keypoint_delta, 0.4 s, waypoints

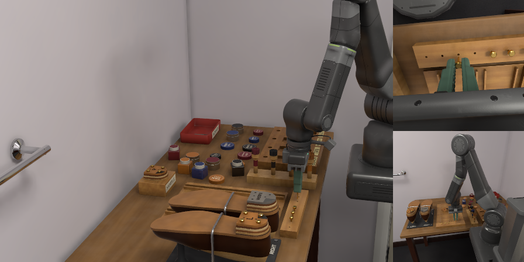R 268 713 1422, 0 100 0, -30 0 -95, 9. Base. Camera 783, -1 35 94, 100 4 0

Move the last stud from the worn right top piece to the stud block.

R499521499500501491505501508 B500499500
